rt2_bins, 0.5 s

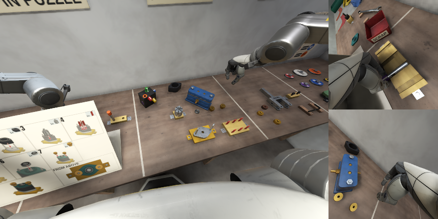R 533 -415 1019, 2 -15 -99, 99 14 0, 13, tips 15 30 134, 17 72 135, 7 47 80, -11 43 71. L 443 358 881, -6 -38 -92, 10 -92 37, 3, tips 16 -36 134, 18 -64 135, 7 -47 73, -11 -44 65. Base. Head -9 52. Camera 129 -12 1365, 61 -9 -79, -15 -99 0

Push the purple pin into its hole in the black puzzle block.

0 128 128 128 128 128 128 224 128 128 128 128 128 128 128 128 128 128 128 128 144 119 151 128 127 111 255 128 128 127 128 128 128 128 127 124 128 127 126 128 128 128 128 128
